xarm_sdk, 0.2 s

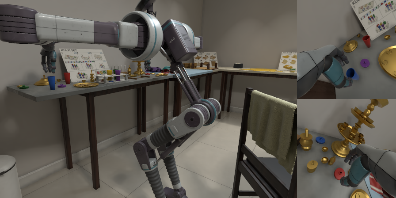R 722 -693 892, 1 -1 -100, 83 -56 2, 60, tips 21 18 153, 34 98 154, 9 98 155. L 653 388 946, 0 0 -100, -100 4 0, 57, tips 21 -19 153, 34 -96 154, 9 -97 154. Base. Camera -550 932 1047, 60 -77 -24, -79 -61 0
right.set_servo_cartesian([721.8, -692.6, 892.3, 179.0, 0.1, 56.0])
right.set_gripper_position(428)
right.move_thumb(21.1, 17.7, 153.1)
right.move_index(33.6, 97.9, 154.4)
right.move_middle(8.7, 98.1, 154.6)
left.set_servo_cartesian([652.6, 387.5, 945.9, 180.0, 0.2, -92.6])
left.set_gripper_position(407)
left.move_thumb(21.0, -19.2, 152.6)
left.move_index(33.8, -96.4, 154.4)
left.move_middle(9.4, -96.6, 154.0)
base.move(0.0, 0.0, 0.0)

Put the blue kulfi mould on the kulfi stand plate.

right.set_servo_cartesian([721.6, -692.3, 892.6, 179.0, 0.1, 56.0])
right.set_gripper_position(429)
right.move_thumb(21.2, 17.4, 153.1)
left.set_servo_cartesian([652.5, 387.5, 941.4, 179.9, 0.2, -92.6])
left.move_thumb(21.1, -18.9, 152.6)
left.move_index(33.0, -96.2, 154.4)
left.move_middle(9.4, -96.7, 154.0)
base.move(0.0, 0.1, 0.0)
